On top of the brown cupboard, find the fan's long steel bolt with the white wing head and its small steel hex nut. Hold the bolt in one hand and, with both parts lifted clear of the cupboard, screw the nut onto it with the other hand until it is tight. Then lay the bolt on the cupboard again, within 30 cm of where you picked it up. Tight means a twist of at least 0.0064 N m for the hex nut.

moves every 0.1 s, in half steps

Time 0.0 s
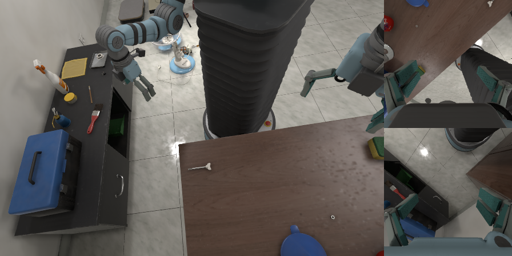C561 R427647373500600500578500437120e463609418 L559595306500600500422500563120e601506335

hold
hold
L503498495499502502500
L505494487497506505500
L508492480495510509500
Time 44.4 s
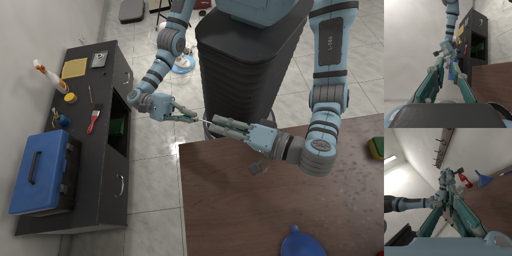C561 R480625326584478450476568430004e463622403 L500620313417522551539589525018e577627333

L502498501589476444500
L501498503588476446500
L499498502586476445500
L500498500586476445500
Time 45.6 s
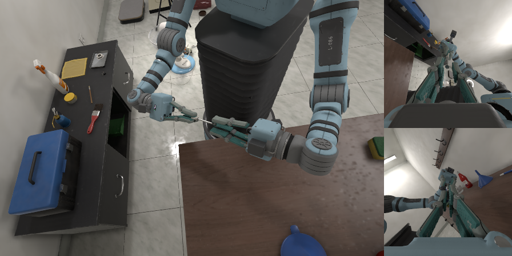C561 R480625326584478450476568430004e463622403 L500620314416522550503410544018e578627333

L498498499588476446500
L500500500588476446500
L500500500589476444500
L500500500588476446500
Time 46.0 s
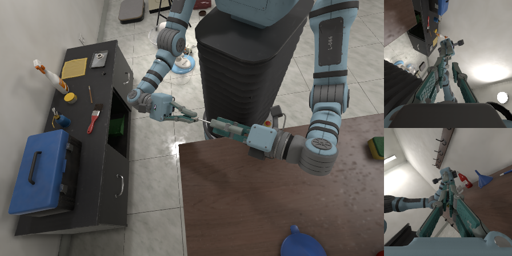C561 R480625326584478450476568430004e463622403 L500619313417523550458415469018e577627333

L498500499588476446500
L501502498588476446500
L500502500588476446500
L500500500589476444500
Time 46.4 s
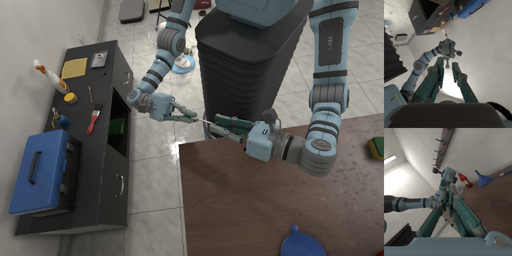C561 R480625326584478450476568430004e463622403 L500620313416523550445475420018e577627333

L500500500588476446500
L500502500582478450500
L500502500552486468500
hold
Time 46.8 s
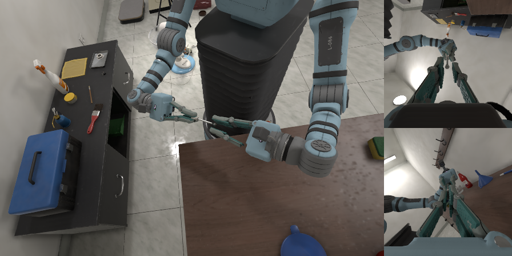C561 R480625326584478450476568430004e463622403 L500620313417522550457530415018e577627333

hold
L501498503500500500500
hold
hold
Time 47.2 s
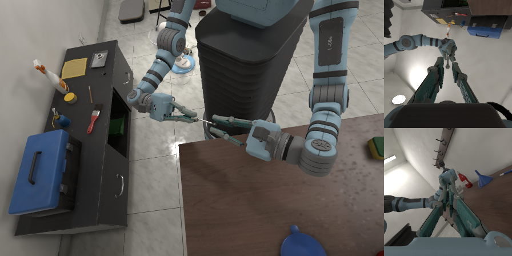C561 R480625326584478450476568430004e463622403 L500620313417522550457531415018e577627333

L500500500498500499488
hold
hold
hold
